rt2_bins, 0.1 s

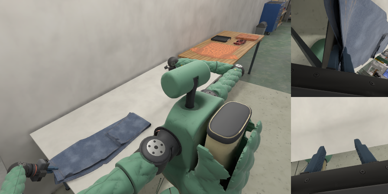R 500 -517 190, 0 0 -100, 0 -100 0, 67. L 620 530 33, 0 -68 -73, 0 -73 68, 7. Base. Camera -236 599 955, 57 -60 -56, -74 -67 -5

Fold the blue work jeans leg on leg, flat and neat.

0 128 128 128 128 128 128 100 128 125 135 132 128 128 245 128 128 128
